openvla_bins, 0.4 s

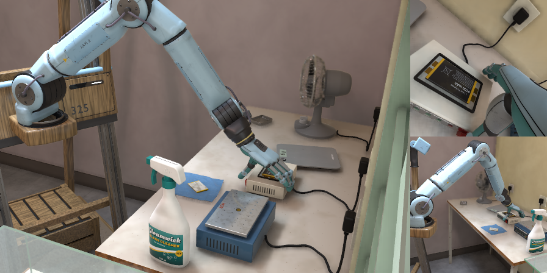R 176 133 1329, 3 92 38, 92 12 -38, 96, tips 15 -28 114, 21 120 115, 4 120 116, -12 121 113, -28 117 92. Camera 692, 3 -91 -40

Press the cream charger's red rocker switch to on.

128 128 128 128 128 128 255 128 129 128 128 127 128 128 127 129 128 128 128 128 128 128
